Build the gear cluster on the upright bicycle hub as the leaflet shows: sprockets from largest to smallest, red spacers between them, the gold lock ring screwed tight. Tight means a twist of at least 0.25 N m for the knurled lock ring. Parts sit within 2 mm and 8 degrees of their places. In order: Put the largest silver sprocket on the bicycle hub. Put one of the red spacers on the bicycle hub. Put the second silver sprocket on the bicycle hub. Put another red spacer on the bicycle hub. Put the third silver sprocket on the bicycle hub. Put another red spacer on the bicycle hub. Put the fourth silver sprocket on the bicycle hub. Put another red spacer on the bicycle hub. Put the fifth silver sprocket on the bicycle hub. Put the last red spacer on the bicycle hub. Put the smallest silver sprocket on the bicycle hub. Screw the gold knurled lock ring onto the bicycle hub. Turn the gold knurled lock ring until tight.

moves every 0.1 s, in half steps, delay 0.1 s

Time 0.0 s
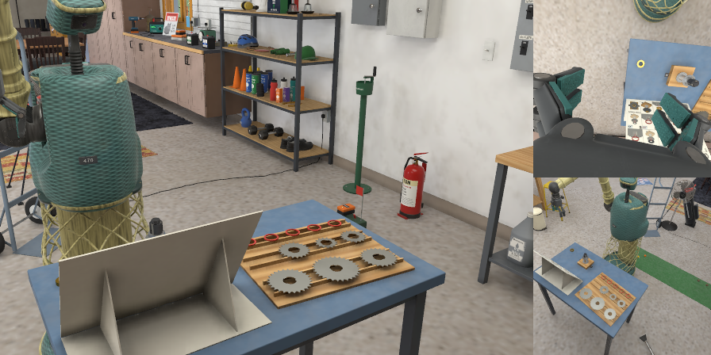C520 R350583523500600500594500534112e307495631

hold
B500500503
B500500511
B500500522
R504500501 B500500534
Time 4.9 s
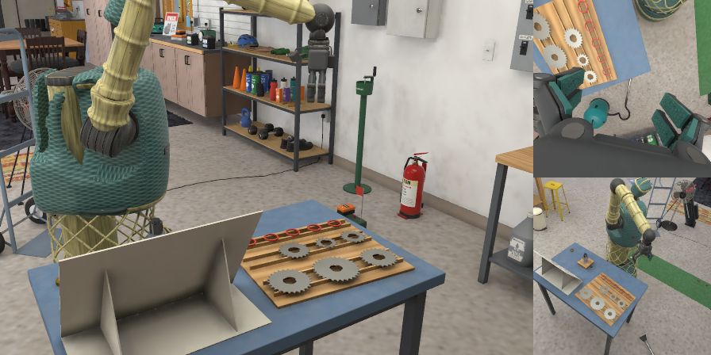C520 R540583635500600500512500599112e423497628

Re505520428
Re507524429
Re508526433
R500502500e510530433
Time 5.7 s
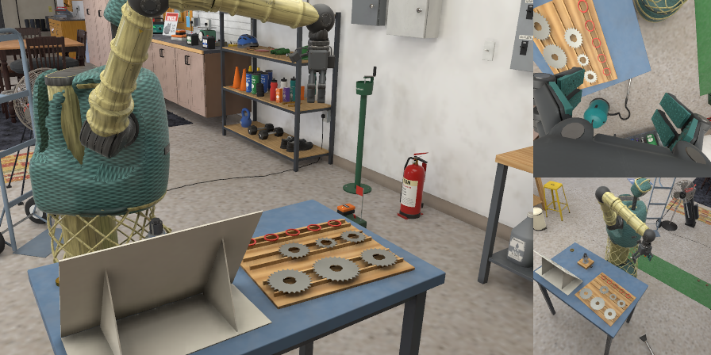C520 R540583635500600500512500599112e427508598

Re518542444
Re520544445
Re521546447
Re521548451
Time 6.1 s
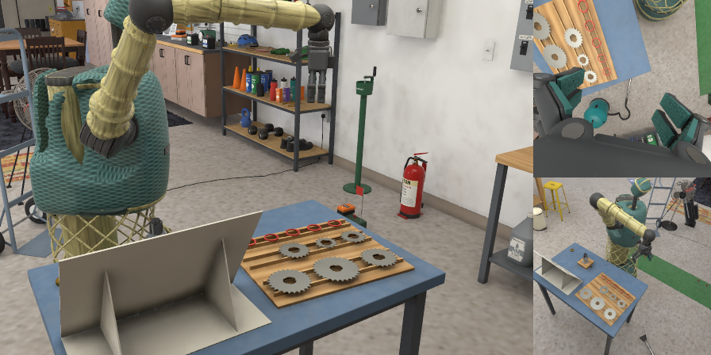C520 R540583635500600500512500599112e430517585

Re524550455
Re525550459
Re525550461
Re526552465
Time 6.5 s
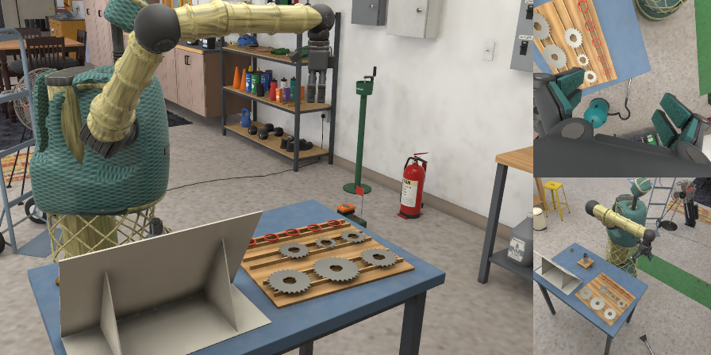C520 R540583635500600500512500599112e435527575

R495488497e512534475
R486470490e492506487
R461462477500510500500e463492478
R433470458500524500500e437494459
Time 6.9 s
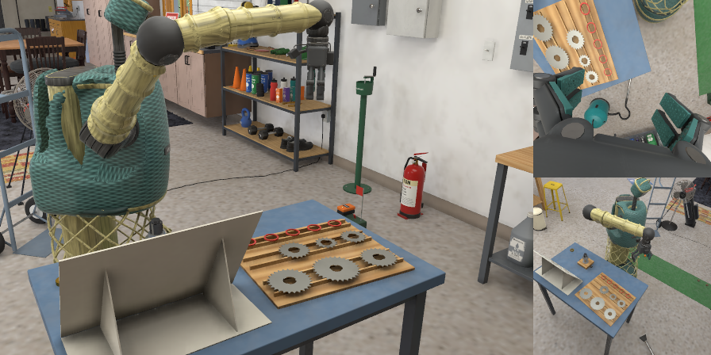C520 R538579633500600500513500599112e437534569

R413488437500538500500e416502442
R403506429500550502500e404508434
R402518431500558502500e406522432
R407524438500560502500e412534433
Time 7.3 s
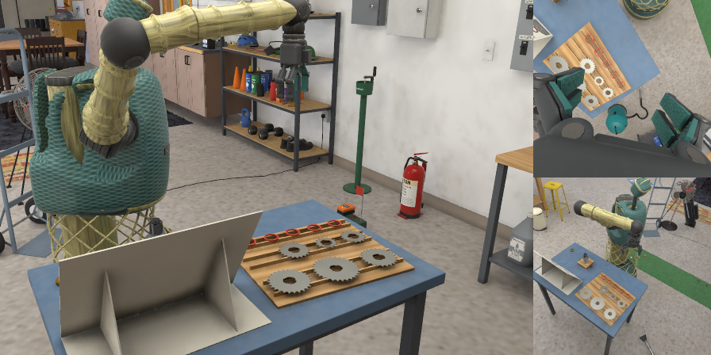C520 R518577619501600501544499590112e420534558

R414528441500560502500e418536442
R420528442500562502500e419534450
R423530445498562502500e423536455
R423530447498560502500e425542457
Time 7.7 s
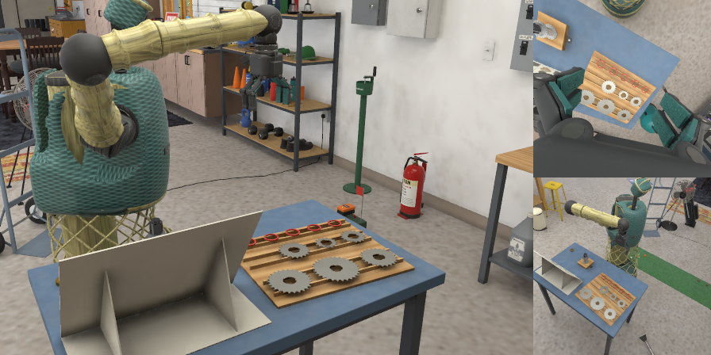C520 R500584606501600501580499560112e400542544

R425532449500560502500e438566451
R427534448500562502500e447588445
R431536448500560502500e456600447
R430536450498560502500e456606451
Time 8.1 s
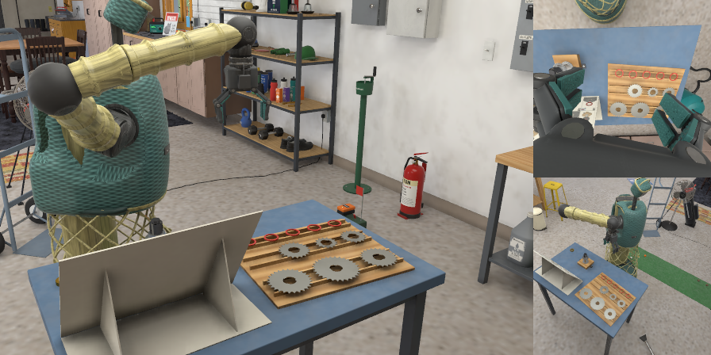C520 R483591594501600501598499518112e385557532

R428536452498562502500e452602460
R428540450500562502500
R427542448500560502500
R425544449499560504500
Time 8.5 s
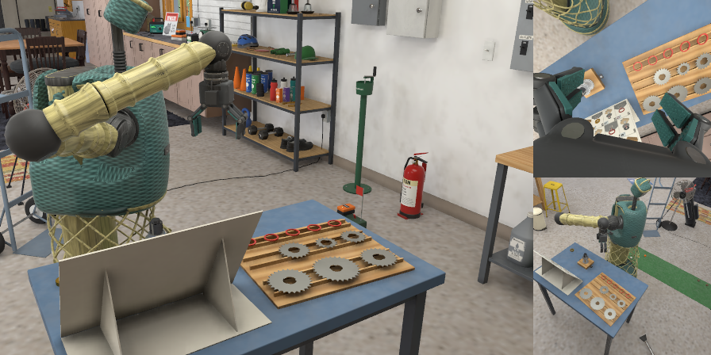C520 R467599583502600501596499471112e374581523

R435540455499554504500
R465524476498530502500
R491506496498508502500
hold
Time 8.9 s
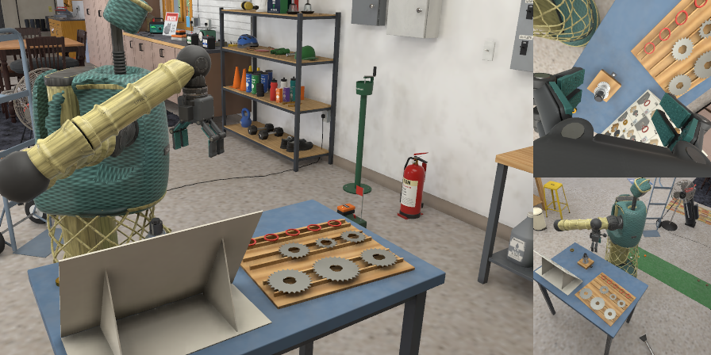C520 R457606575501600501583499444112e365603519

hold
hold
hold
hold
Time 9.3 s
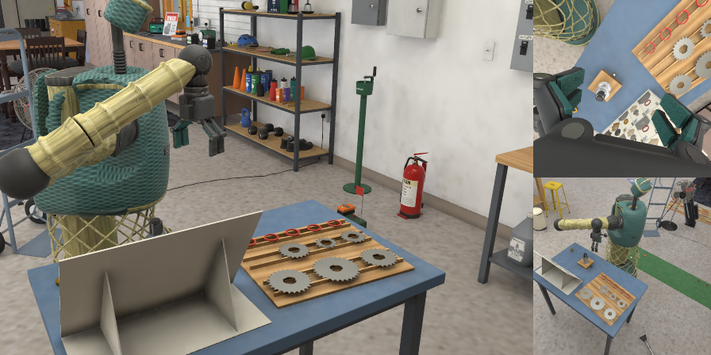C520 R457605576500600500583500444112e366602519

hold
R500500500
R500500502
hold
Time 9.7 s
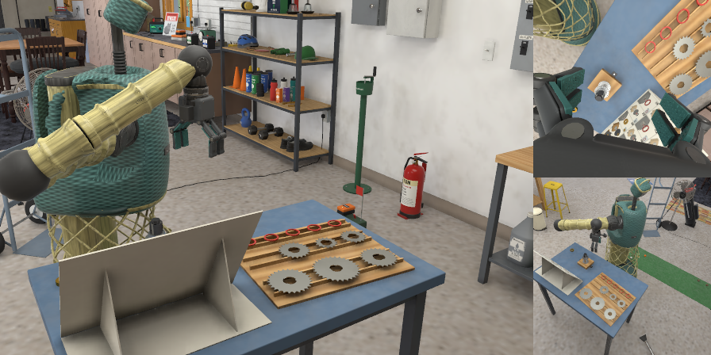C520 R457606575500600500583500444112e366603519

hold
hold
R500496502
R500484502e500484500
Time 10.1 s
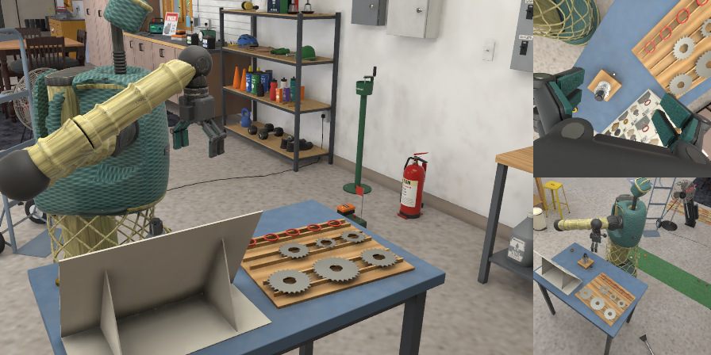C520 R457606575500600500583500444112e365603519

R500468502e500468500
R500454502e500456500
R500446502e500452500
R500452502e500454500
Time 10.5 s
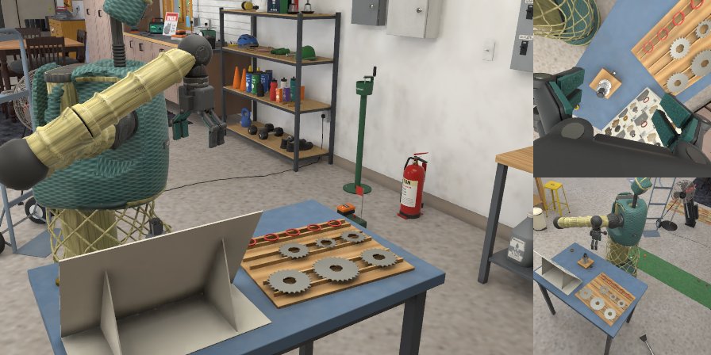C520 R457598575500600500583500444112e366597519

R498458502e498458500
R498462502e500462500
R500460502e500460500
R500462502e500462500
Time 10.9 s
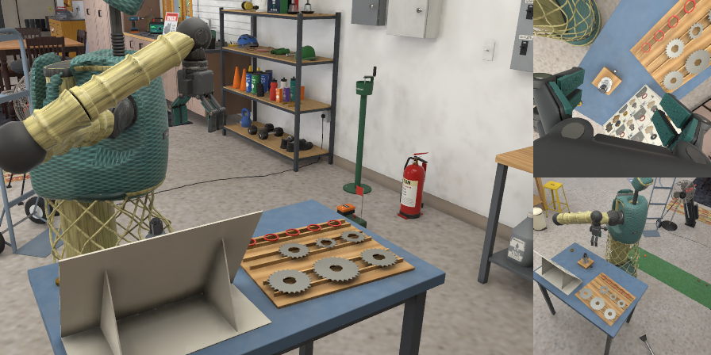C520 R457588575500600500583500444112e366587519

R500464502e500466500
R500470502e498470498
R500480502e498478498
hold
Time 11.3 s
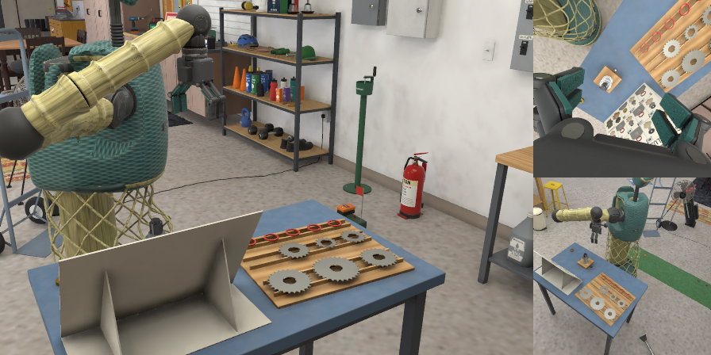C520 R457581575500600500583500444112e366579519

hold
hold
hold
hold
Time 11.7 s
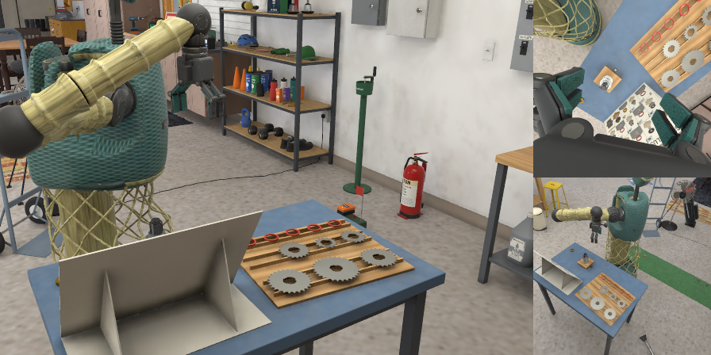C520 R457581575500600500583500444112e365578519

hold
R500500502
R501500506500498502500
R502502510
R503504514501496504500
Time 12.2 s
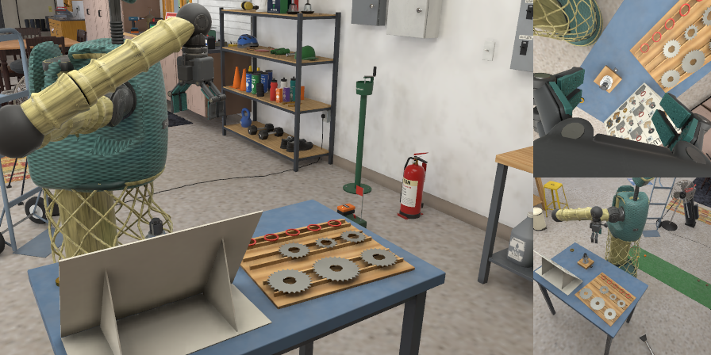C520 R457581575500600500583501444112e366577519

R503504516503494504500
R504506520503492506500
R504508522503490506500
R505510526503490507500
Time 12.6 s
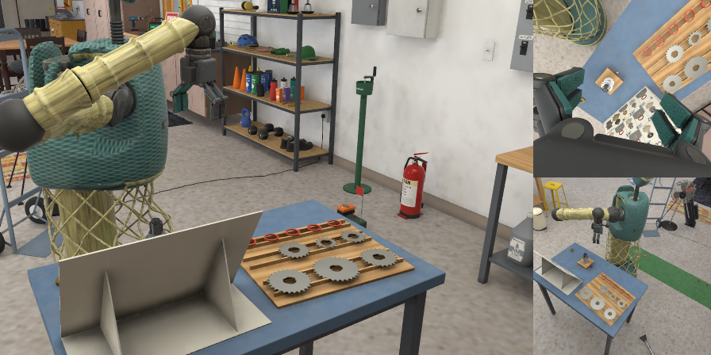C520 R458583579496600502585504448112e367574519

R503510528504490509500e507462505
R502512530504490509500e507458507
R502514532504488509500e509458506
R502518534506488511500e512458508
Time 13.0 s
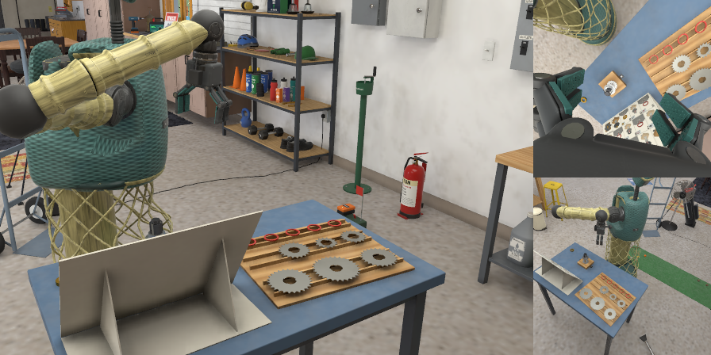C520 R459585584489599503589511455112e369566521

R501518536508488511500e512458510
R499520537508488513500e512454512
R497520537508490513500e515452514
R497522539509490515500e517448515
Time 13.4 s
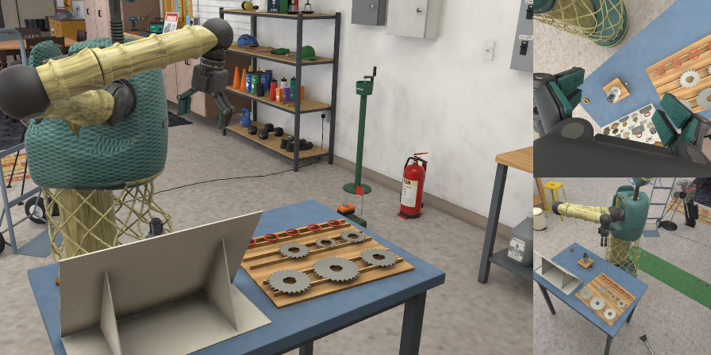C520 R459590592479598507591522465112e372555523

R495522540509490515500e520444519
R493524538509492515500e518444521
R491524536511494516500e519442523
R489526537513494516500e519442525
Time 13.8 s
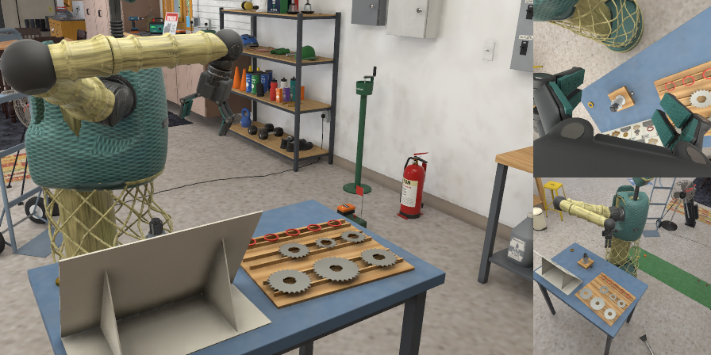C520 R457595600468594511590534473112e376543527

R489526537513496516500e520440529
R489526537511498516500e524438532
R488526535511500514500e523440534
R487526531511502514500e521440535
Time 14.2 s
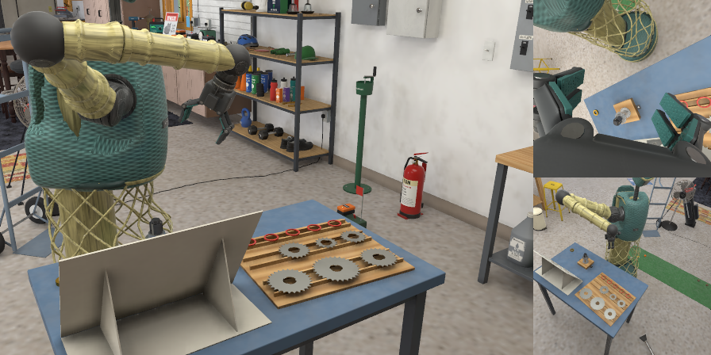C520 R455601608455588518585548480112e381529534

R485526529511504514500e521440539
R487526527510508512500e522438543
R488524525510510510500e521438547
R490524522510510510500e526440550
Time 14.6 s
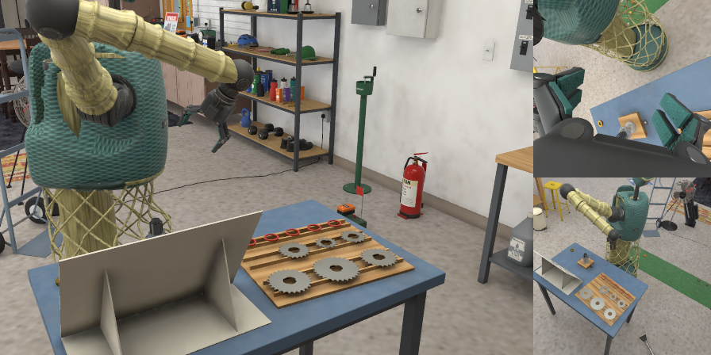C520 R452607615446580526579559482112e387515543

R491524518508512509500e526442552
R492524514505516507500e524444554
R494524511505516505500e525444558
R496524509503518504500e526446562
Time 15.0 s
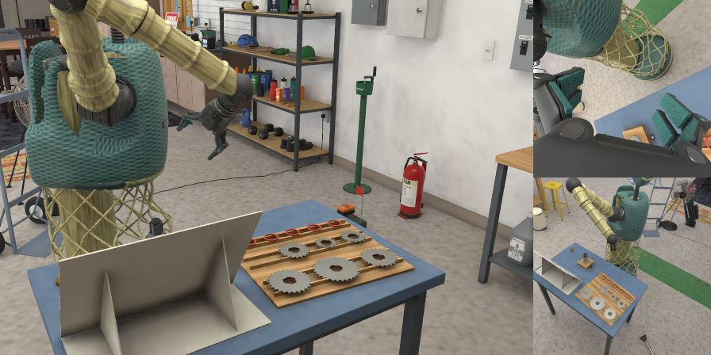C520 R450613618443574536572566478112e393502555

R496524503500518502500e524448565
R498524498498518500500e524450565
R501522494496520499500e525454567
R502520489495520497500e523456569
